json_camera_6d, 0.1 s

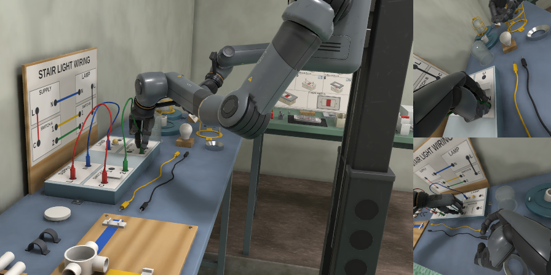R -23 -85 1533, 10 75 -65, -90 34 26, 9, tips 18 29 107, 26 64 108, 6 44 74, -13 40 66. L -192 19 1397, -10 96 24, 34 26 -90, 4, tips 17 -37 123, 24 -57 124, 6 -57 125, -14 -43 56. Base. Camera 1366, 6 -95 -30
{"right": {"position": [-0.023, -0.085, 1.533], "rotation": [-0.419, -0.559, -0.715, -0.902, 0.344, 0.259], "gripper": 0.009, "thumb": [0.018, 0.029, 0.107], "index": [0.026, 0.064, 0.108], "middle": [0.006, 0.044, 0.074], "ring": [-0.013, 0.040, 0.066]}, "left": {"position": [-0.192, 0.019, 1.397], "rotation": [0.935, 0.011, 0.354, 0.339, 0.264, -0.903], "gripper": 0.004, "thumb": [0.017, -0.037, 0.123], "index": [0.024, -0.057, 0.124], "middle": [0.006, -0.057, 0.125], "ring": [-0.014, -0.043, 0.056]}, "base": [0.000, 0.000, 0.000]}

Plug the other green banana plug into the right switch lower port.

{"right": {"position": [-0.028, -0.072, 1.531], "rotation": [-0.463, -0.463, -0.755, -0.885, 0.279, 0.372], "gripper": 0.009, "thumb": [0.018, 0.028, 0.107], "index": [0.026, 0.065, 0.109], "middle": [0.006, 0.044, 0.075], "ring": [-0.013, 0.040, 0.067]}, "left": {"position": [-0.191, 0.015, 1.395], "rotation": [0.935, 0.010, 0.354, 0.339, 0.265, -0.903], "gripper": 0.008, "thumb": [0.017, -0.035, 0.123], "index": [0.024, -0.060, 0.124], "middle": [0.006, -0.060, 0.125], "ring": [-0.013, -0.043, 0.056]}, "base": [0.000, 0.000, 0.000]}
